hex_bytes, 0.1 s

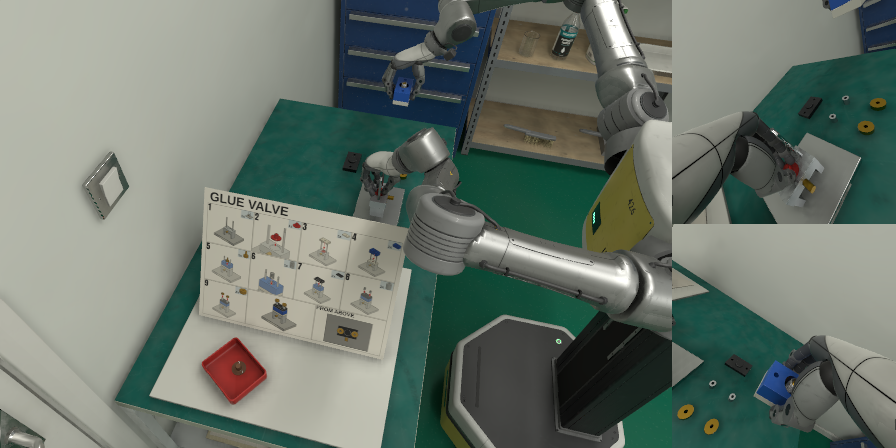R 199 770 1122, -2 100 -9, -97 0 24, 37, tips 14 23 134, 25 76 135, 7 76 135, -11 76 131. L 132 875 860, 0 100 0, 77 0 -64, 7, tips 17 -39 134, 25 -61 136, 6 -63 135, -11 -56 131. Base. Camera 963, 2 77 64, 100 -2 0

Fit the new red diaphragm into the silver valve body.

800800800800800800CA28008008008008008008008008008008008008038037E5800800800FFF800800800800800800800800800800800800800800800
